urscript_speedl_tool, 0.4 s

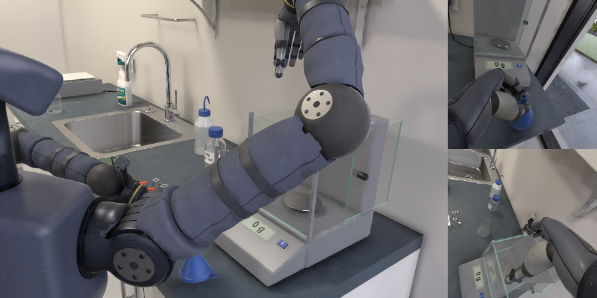R 117 143 841, -10 99 4, 13 -2 99, 96, tips 15 -9 124, 21 103 125, 4 104 125, -13 104 122, -28 102 103. L -55 463 681, 49 56 -67, -83 7 -55, 8, tips 16 -36 124, 21 -57 125, 3 -61 125, -12 -51 121, -28 -55 109. Camera 563, 1 36 93, 100 -2 0

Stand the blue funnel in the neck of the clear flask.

speedl(in_tool([0.099, 0.025, 0.055, -0.10, 0.44, -0.08]), a=5) # right
rq_move(0) # right
set_thumb([0.000, 0.000, 0.000]) # right
set_index([0.000, 0.000, 0.000]) # right
set_middle([0.000, 0.000, 0.000]) # right
set_ring([0.000, 0.000, 0.000]) # right
set_little([0.000, 0.000, 0.000]) # right
speedl(in_tool([0.019, 0.000, -0.120, 0.35, 0.60, 0.20]), a=5) # left
rq_move(255) # left
set_thumb([-0.003, 0.003, 0.001]) # left
set_index([0.000, 0.000, 0.002]) # left
set_middle([0.002, 0.003, 0.000]) # left
set_ring([0.000, -0.003, 0.000]) # left
set_little([0.000, 0.000, 0.000]) # left
